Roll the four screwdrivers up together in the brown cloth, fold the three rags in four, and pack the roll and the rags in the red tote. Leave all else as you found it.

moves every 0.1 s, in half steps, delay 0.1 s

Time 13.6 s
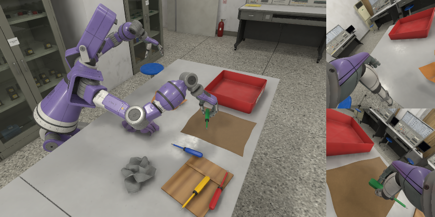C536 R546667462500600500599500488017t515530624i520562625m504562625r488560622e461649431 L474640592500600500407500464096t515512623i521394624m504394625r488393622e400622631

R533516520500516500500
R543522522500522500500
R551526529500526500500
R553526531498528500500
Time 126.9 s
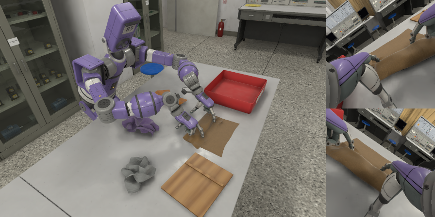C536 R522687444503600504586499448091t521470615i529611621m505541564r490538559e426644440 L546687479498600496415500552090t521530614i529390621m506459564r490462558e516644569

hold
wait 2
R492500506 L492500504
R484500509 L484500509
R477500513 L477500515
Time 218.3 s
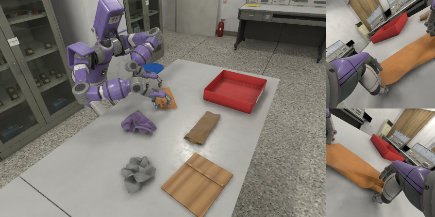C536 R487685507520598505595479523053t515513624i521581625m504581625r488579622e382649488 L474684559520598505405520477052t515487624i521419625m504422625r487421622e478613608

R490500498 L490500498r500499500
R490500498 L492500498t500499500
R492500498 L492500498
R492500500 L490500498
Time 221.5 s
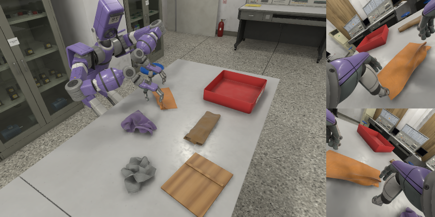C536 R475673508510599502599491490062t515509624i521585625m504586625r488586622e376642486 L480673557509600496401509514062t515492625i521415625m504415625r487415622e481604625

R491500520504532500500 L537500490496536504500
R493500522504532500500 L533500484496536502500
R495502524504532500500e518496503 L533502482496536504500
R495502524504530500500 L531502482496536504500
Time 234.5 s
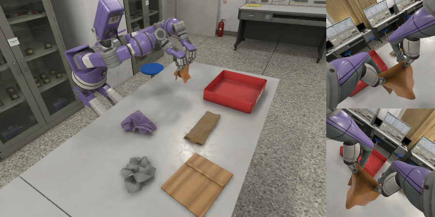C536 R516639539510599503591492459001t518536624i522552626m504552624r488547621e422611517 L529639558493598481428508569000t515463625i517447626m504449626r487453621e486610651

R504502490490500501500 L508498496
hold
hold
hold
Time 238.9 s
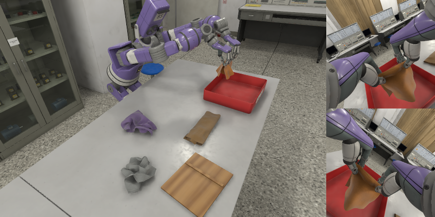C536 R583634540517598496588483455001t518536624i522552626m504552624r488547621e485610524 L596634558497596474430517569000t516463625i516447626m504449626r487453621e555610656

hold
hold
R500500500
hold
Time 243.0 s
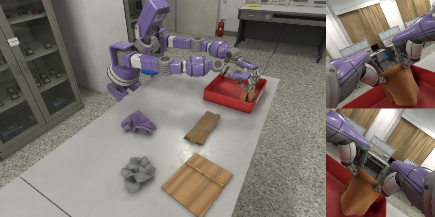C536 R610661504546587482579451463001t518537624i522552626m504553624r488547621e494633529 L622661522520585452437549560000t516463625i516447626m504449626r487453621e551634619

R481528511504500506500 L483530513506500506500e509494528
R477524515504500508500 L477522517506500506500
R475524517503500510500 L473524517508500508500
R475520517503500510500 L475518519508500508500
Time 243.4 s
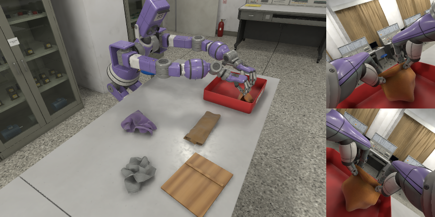C536 R605666507541590484581456461001t518537624i522552626m504553624r488547621e490634525 L618666525517588456435543562000t516463625i516447626m504449626r487453621e554632625

R475520517505500510500 L475518519508500508500
R473522517505500510500 L475520519506500506500
R475522517504500508500 L475522517506500506500
R475522517504500508500e485498483 L475522517506500508500
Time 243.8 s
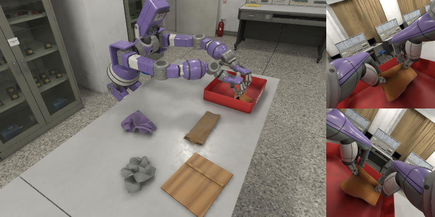C536 R600670510535593487584462460001t518537624i522552626m504553624r488547621e488635522 L613670529513590459433538563000t516463625i516447626m504449626r487453621e555631629

R475522517504498508500 L475522517508500506500
R475522515504498508500 L475522517508500506500
R475524515504500508500 L475522517506500506500
R477520515504500508500 L477520517506500506500
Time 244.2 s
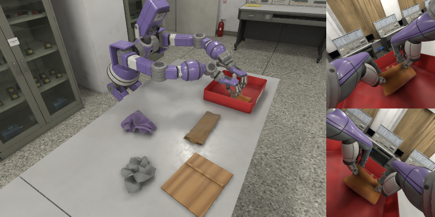C536 R595675514530595490586468460001t518537624i522552626m504553624r488547621e484636518 L607675533508593464431531565000t516463625i516447626m504449626r487453621e557631635

R479520515504500508500 L479520515506500506500
R479518513504500508500 L481516513506500506500
R481516513504500508500 L481516513506500506500e501494512
R481516513504500506500 L481516515506500506500e501492514
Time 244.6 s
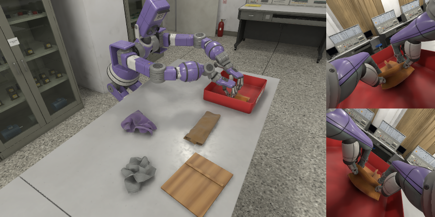C536 R591679517525596492587473459001t518537624i522552626m504553624r488547621e483636516 L603679535505594467430526566000t516463625i516447626m504449626r487453621e557632637

R481516513504500506500 L481514513504500504500
R481516511504500506500 L481514511504500504500
R486512509502500506500 L485512511504500504500
R490508505 L492508508
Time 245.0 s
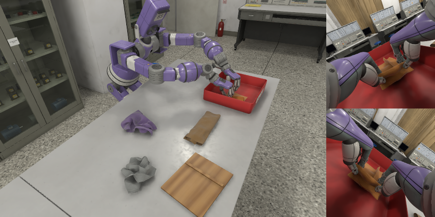C536 R587682520522597494588478458001t518536624i522552626m504553624r488547621e481637515 L599682538502595470429522567000t516463625i516447626m504449626r487453621e558631639

hold
hold
hold
R498492502502500502500 L498492502502500502500
R494482504502500504500 L494480506
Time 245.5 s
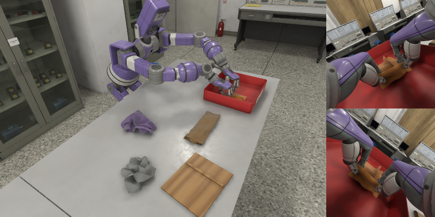C536 R586682520520598495588480458001t518536624i522552626m504553624r488547621e481637514 L598682539500596471429521567000t516463625i516447626m504449626r487453621e558631640

R490470507502500504500e496474496 L490468507504500504500
R486464509502500504500 L488464509504500504500
R486462509502498506500 L488462509504500504500
R486460507502498506500 L488460509506500504500
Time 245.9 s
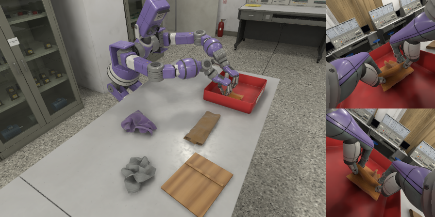C536 R583675522517598496589483458001t518536624i522552626m504553624r488547621e480632514 L596675540498596473428517567000t516463625i516447626m504449626r487453621e558627642

R488460507504500506500 L486460509506500506500
R486462507504500508500 L486460509506500506500e498474504
R486462509504500508500 L488462509506500506500e496472506
R486462509504500508500 L488462509506500506500
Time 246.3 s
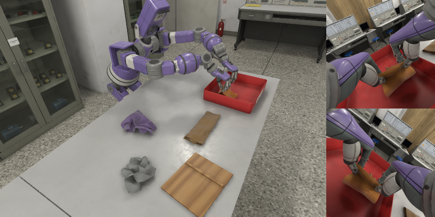C536 R580667524512599498590488458001t518536624i522552626m504553624r488547621e480628513 L593668542494597477427511568000t516463625i516447626m504449626r487453621e557622643

R488460509504500508500 L488460509506500506500
R488464509503500510500 L488464509508500506500
R488468507504500508500 L490466507506500506500
R490476505502500506500 L490474507506502504500
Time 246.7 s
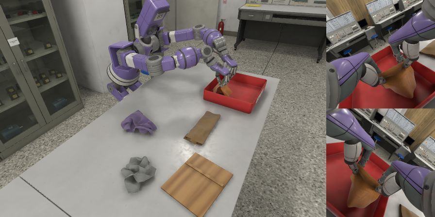C536 R577660526506600501590495457001t518536624i522552626m504553624r488547621e480623514 L590660544490598481427505568000t516463625i516447626m504449626r487453621e557618643

R494486504502500504500 L494486506
hold
L502500500
hold
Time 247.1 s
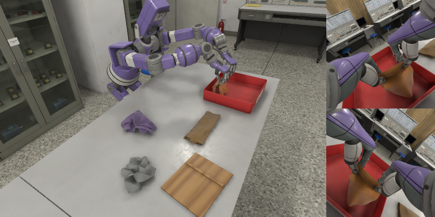C536 R577658527505600502590497457001t518536624i522552626m504553624r488547621e480622515 L589658545489598483428504569000t516463625i516447626m504449626r487453621e557617643

hold
hold
hold
hold
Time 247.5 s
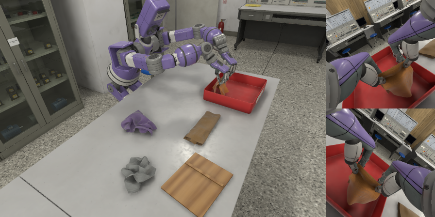C536 R577658527505600502590496457001t518536624i522552626m504553624r488547621e480622515 L589658545489598483428504569000t516463625i516447626m504449626r487453621e557617643

hold
R502510496 L504508498
R506518494 L506518496
R510526493 L510526495
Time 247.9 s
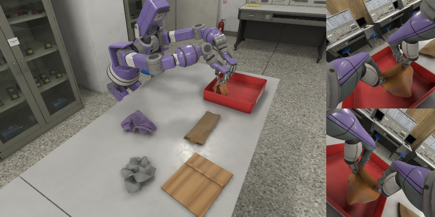C536 R577660526505600502590496457001t518536624i522552626m504553624r488547621e481623515 L590660544489598483428504569000t516463625i516447626m504449626r487453621e557618642

R510528493 L512528493
R515528489 L516526491
R519526485 L521524487498498500500
R523522483498500498500 L523522485
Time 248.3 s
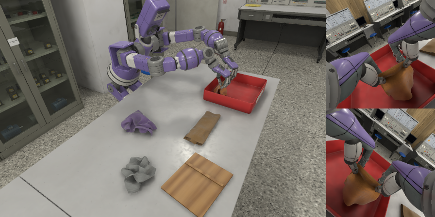C536 R580665524505600502590497457001t518536624i522552626m504553624r488547621e483627516 L593665542489598483427504569000t516463625i516447626m504449626r487453621e557621639

R525520483 L525520483e495510478
R525520481498500498500 L527518483498500498500e495508476
R525520481 L527520483
R525522481498500498500 L527522483498500498500
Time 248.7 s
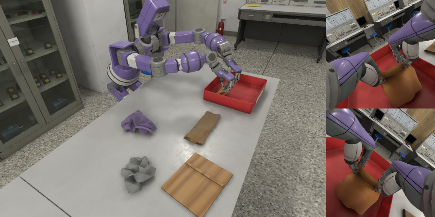C536 R585669520506600501590495457001t518537624i522552626m504553624r488547621e486629520 L598669539489598482427505568000t516463625i516447626m504449626r487453621e556624634

R525520483498500496500 L527520483498500496500
R523520483498500496500 L525520485496500496500
R523522483498500496500 L525520485
R523522483496500496500 L523522483496500496500
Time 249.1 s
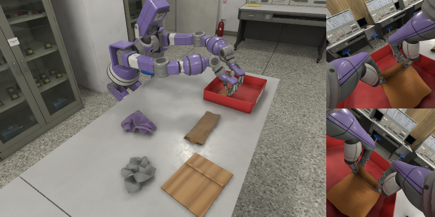C536 R591674517508600500590493457001t518537624i522552626m504553624r488547621e489632523 L603674536491598480427507568000t516463625i516447626m504449626r487453621e555628628

R523522481496500496500 L525522483
R523520483498500494500 L523520485496500496500
R521520485498500494500 L521518487496500496500
R519518485496500494500 L521516489496500496500
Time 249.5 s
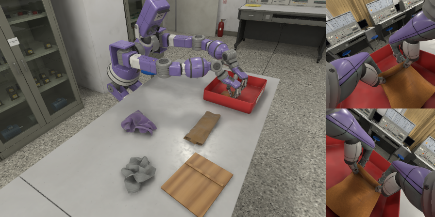C536 R595677514511599499590490457001t518537624i522552626m504553624r488547621e492634527 L607678533493597478428511568000t516463625i516447626m504449626r487453621e553631624

R519516487 L521516487496500496500
R519514487496500496500 L519514487496500496500
R519516487496500494500 L519514489496500496500
R519516487498500494500 L517514489496500496500
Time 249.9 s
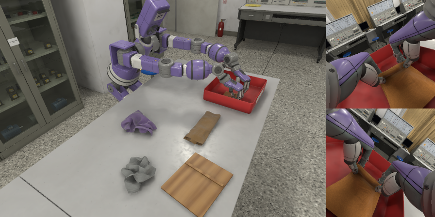C536 R599681512514599497590486458001t518537624i522552626m504553624r488547621e495636532 L611681530496597475428514568000t516463625i516447626m504449626r487453621e551635618

R515514489498500496500 L514514491496498496500
R508508494 L510508495
hold
hold
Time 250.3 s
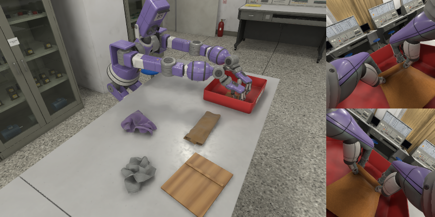C536 R601683510517599496589483458001t518537624i522552626m504553624r488547621e498637538 L614683528498596473428517567000t516463625i516447626m504449626r487453621e548638612

hold
R502500498498500498500t500522491i497485494m500497499r500503501 L502500500498500498500t502475490i503515494m500506497r500497501
R502500496498500496500t498507497i499500499m500507501r500508501 L504500498498500496500t500492496i504503498m499493500r500491501
R504502496498500496500t498488500i500517500m500517501r498527502 L504502498498500498500t499512499i503486500m500484501r498476501
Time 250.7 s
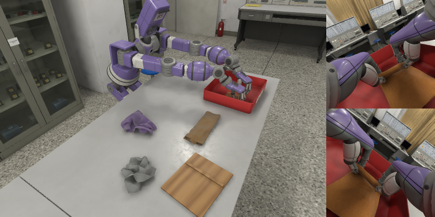C536 R602683510518598495589482458001t516537624i520553626m504554624r488550622e498638537 L614683528499596473428519567001t517462625i519446626m504447626r487450622e548638613

Rt499481501i501520500m500520501r499526500 L504500498498500498500t498519500i502481500m500482500r499476500
R504498500498500498500t499478501i500519499m500515500r500519499 L502498498t498522500i501481499m500487499r501483500
R504496498498500498500t499489500m500508500 L502498496498500498500t499512500m500490499r502492499
R504496498498500496500r501502499 L502498496496500498500t500503500
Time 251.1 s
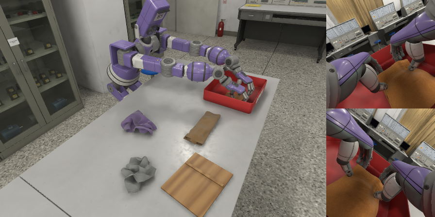C536 R602683509520598494589480458041t515518624i521574626m504574625r487576622e498638538 L615683528500596471429520567040t515482624i521426625m504428625r487426622e548638612

R504498498m500501500 L504498496496500496500i500499500
R502498498500500498500t500501500 Lr500499500
R502496500500500498500 L502496498
R502492500 L502492500
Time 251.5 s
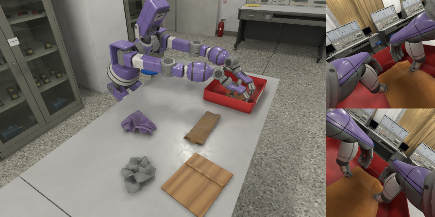C536 R603682509522597494588478458042t515518624i521575625m504575625r487576621e498638537 L616682527502595470429523567042t515481625i521425625m504425625r488425621e548638613

R500490498 L500488500
R500486500 L500486500
R500482500 L500484500
R500474500 L500476500
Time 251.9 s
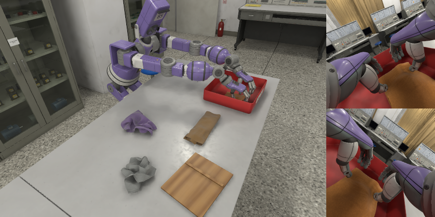C536 R603679508522597493588477458042t515519624i521575625m504575625r487576621e498637537 L616679527502595470429523567041t515481625i521425625m504425625r488425621e548637613

R498468502 L498468502
R494460504 L496458504
R492458506 L492456508
R492464508e489474477 L492462510502500500500
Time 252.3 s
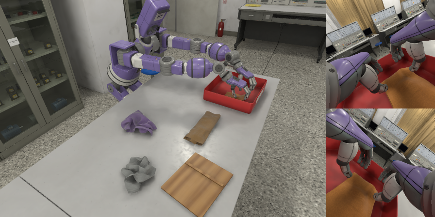C536 R602672509522597493588477458042t515519624i521575625m504575625r487576621e496633533 L615672528502595470429523567041t515481625i521425625m504425625r488425621e550633617

R490468507500502502500e487474479 L491468512502498500500e511470525
R482462509502504502500 L487462515504496500500
R471452515502506502500 L479454525506494498500
R455456522504506504500 L464456540510492499500
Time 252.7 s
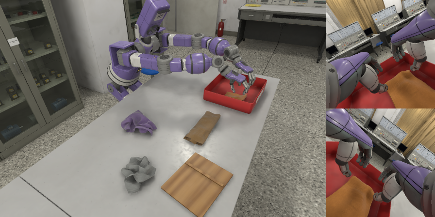C536 R599665511521598493587478457042t515519624i521575625m504575625r487576621e494629530 L613665530503596472428521566041t515481625i521425625m504425625r488425621e552628621

R436464531504506506500 L451464556512492501500
R424472534504506508500 L445472565512492501500
R420478538504506508500e446474449 L441476567512492501500e506452578
R418480538504506506500e448474457 L438478569512492501500e500456570
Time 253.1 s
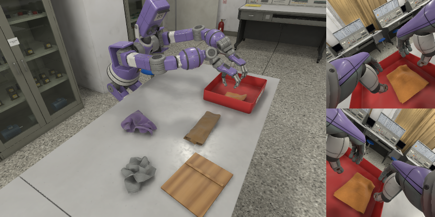C536 R584657518516598494586483452042t515519624i521575625m504575625r487576621e481623516 L601657544506598481423517562041t515481625i521425625m504425625r488424621e556616640

R418480538506506506500e452476464 L439480567512494501500e497462566
R426480534506506508500 L445480561512494501500
R438484531504504508500 L453484554512494503500
R453488522 L464488540508496502500
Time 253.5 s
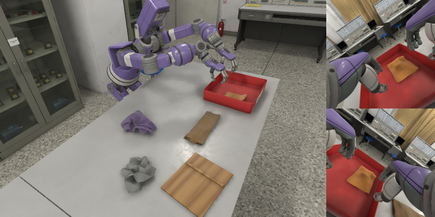C536 R569653525512599496584487448042t515519624i521575625m504575625r487576621e473619509 L590654557507599488420512559041t515481625i521425625m504425625r488424621e555609652

R469492514502502504500 L477492525506498500500
R486496507 L489496511
hold
L500500500
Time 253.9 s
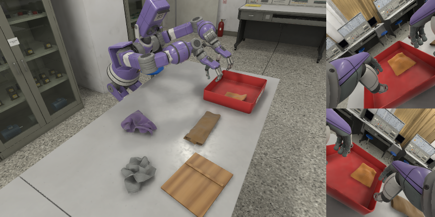C536 R564652527511599497584489447042t515519624i521575625m504575625r487576621e471618508 L587653561507599491420511559041t515481625i521425625m504425625r488424621e555608655

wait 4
R498500502
hold
R500500500
hold
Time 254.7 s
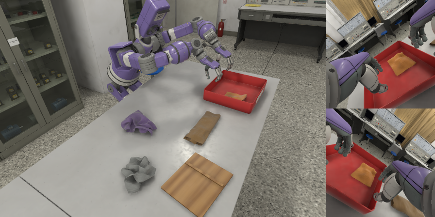C536 R564652527511599497584489447042t515519624i521575625m504575625r487576621e471618508 L587653561507599491420511559041t515481625i521425625m504425625r488424621e555608655

hold
B500499500
B499497500
B498495500
B496492500
B495489501
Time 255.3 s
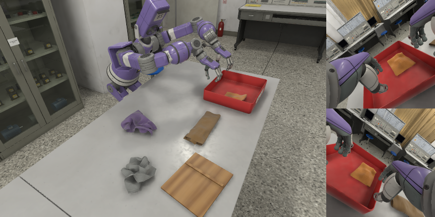C536 R563653527511599497584489447042t515519624i521575625m504575625r487576621e470618508 L586653560507599491420511559041t515481625i521425625m504425625r488424621e554608654

B494485501
B493482501
B492480500
B491478501
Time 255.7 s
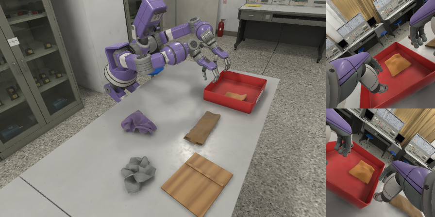C536 R558653523511599497584489447042t515519624i521575625m504575625r487576621e463618503 L580653556507599491420511559041t515481625i521425625m504425625r488424621e547608650

B490476501
B489473501
B489470501
B488468501
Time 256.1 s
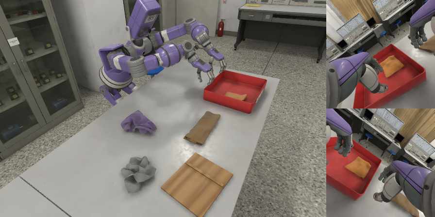C536 R549652517511599497584489447042t515519624i521575625m504575625r487576621e454618496 L571653550507599491420511558041t515481625i521425625m504425625r488424621e537608643

B487466501
B485464501
B485464502
B485462502
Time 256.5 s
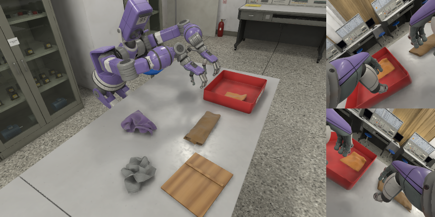C536 R538653509511599497584489448042t515519624i521575625m504575625r487576621e445618490 L561653543507599491419511558041t515481625i521425625m504425625r488424621e528608637

B485462502
B484460501
B484459501
B484459502
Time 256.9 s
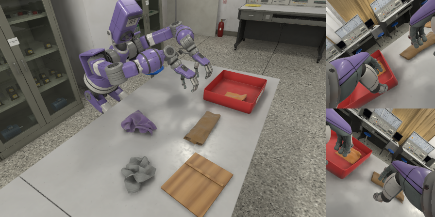C536 R525653500511599497585489448042t515519624i521575625m504575625r487576621e431618480 L547653533507599491419511558041t515481625i521425625m504425625r488424621e513608627

B483458502
B483458502
B483458501
B483457502
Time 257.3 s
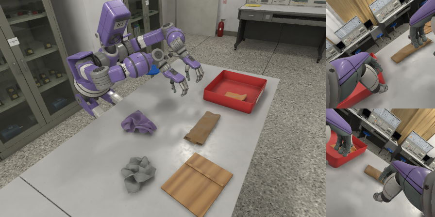C536 R508652489511599497585489448042t515519624i521575625m504575625r487576621e413618466 L530652522507599491419511557041t515481625i521425625m504425625r488424621e494608615

B483458501
B484459502
B485461501
B485463502
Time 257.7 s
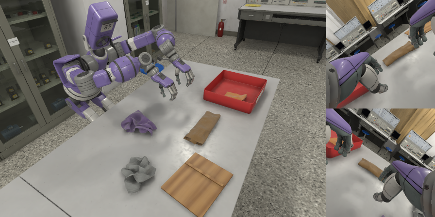C536 R495652479511599497585489449042t515519624i521575625m504575625r487576621e402618458 L517652513507599491419511557041t515481625i521425625m504425625r488424621e483608607

B485463501
B486465501
B487466501
B488469502
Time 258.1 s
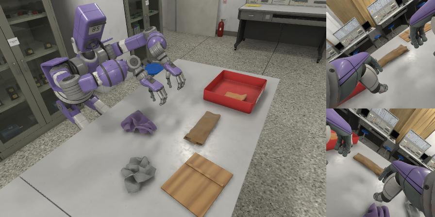C536 R481652469511599497585489449042t515519624i521575625m504575625r487576621e387618446 L503652503507599491418511557041t515481625i521425625m504425625r488424621e467608595

B488470502
B489472501
B490475500
B491477501
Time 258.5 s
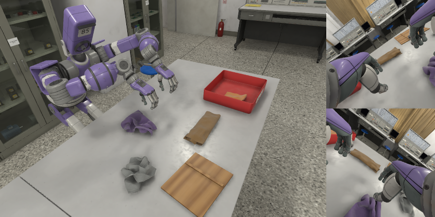C536 R471652462511599497586489449042t515519624i521575625m504575625r487576621e377618439 L493652495507599491418511556041t515481625i521425625m504425625r488424621e457608588

B492480501
B493483501
B494486500
B495489500
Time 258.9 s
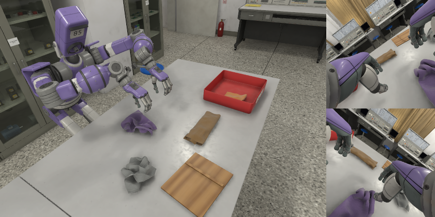C536 R464652457511599497586489450042t515519624i521575625m504575625r487576621e371618434 L486652491507599491418511556041t515481625i521425625m504425625r488424621e450608584

B496491500
B498494501
hold
hold
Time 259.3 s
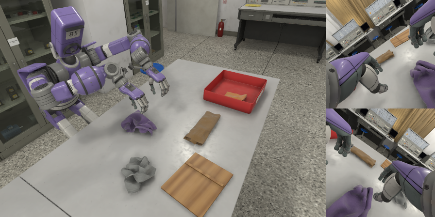C536 R461652455511599497586489450042t515519624i521575625m504575625r487576621e369618433 L483652489507599491418511556041t515481625i521425625m504425625r488424621e448608582

hold
hold
hold
hold
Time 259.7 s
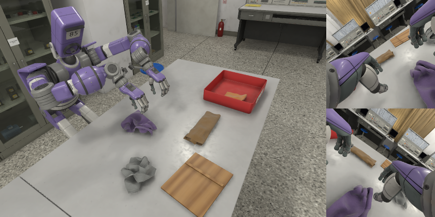C536 R462652455511599497586489450042t515519624i521575625m504575625r487576621e369618433 L483652489507599491418511556041t515481625i521425625m504425625r488424621e448608582

hold
R492504500502496504500 L502504490t500504500i500497500m500496500r500496500
R484508501504492506500 L505510478500498498500t500509500i500491500m500491500r500490500
R472512501507486512500 L508516460t500514500i500486500m500486500r500486500
R464518500509480516500 L513522449500496498500t500517500i500483500m500483500r500484500
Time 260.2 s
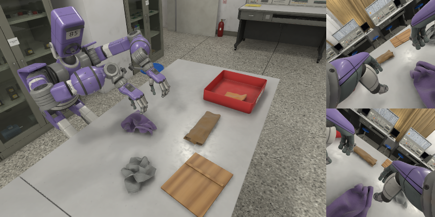C536 R459654455508600499588493453042t515519624i521575625m504575625r487576621e367619431 L484654486508599491418511555053t515487625i521419625m504419625r488418622e448609578

R458520500511476521500 L513524439500496498500t500515500i500486500m500485500r500487500
R456522502511476521500 L515526437500496496500i500491500r500491500
R454522502511476521500 L515526435500496496500
R454524504511476521500 L515528437500496496500
